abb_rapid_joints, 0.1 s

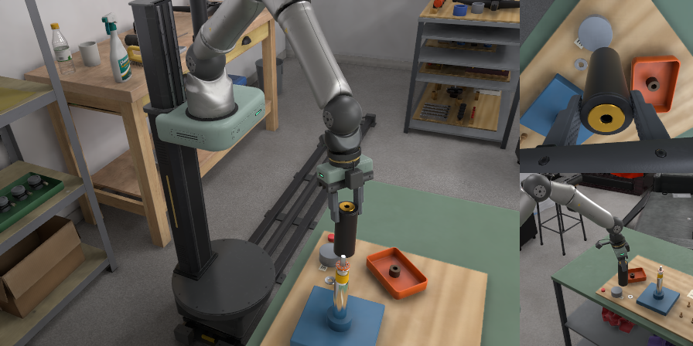R joints 23 43 -8 90 7 38 6, 570 -300 179, 12 -10 -99, 64 77 0, 48. Torso joints 577. Base. Camera 780 -1072 801, -40 74 -54, 89 45 -5
MoveAbsJ [23.2,43.2,-8.4,90.4,6.8,37.9,5.6], vmax, fine, tool0;
g_MoveTo 48.4;
Set_torso [576.8];
Set_base [0.0,0.0,0.0];

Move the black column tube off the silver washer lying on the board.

MoveAbsJ [17.8,43.1,-9.1,92.9,6.7,35.8,10.4], vmax, fine, tool0;
g_MoveTo 38.5;
